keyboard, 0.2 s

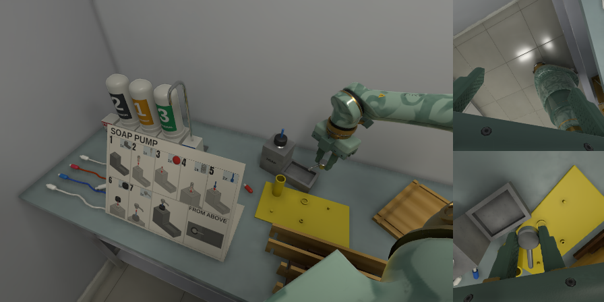R 293 498 437, 1 100 0, 52 -1 -85, 27. L -556 294 113, 0 100 0, 87 0 49, 110. Base. Camera 655, 0 72 70, 100 0 0

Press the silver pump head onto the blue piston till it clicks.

R> a29 r24 w28 q19 x11
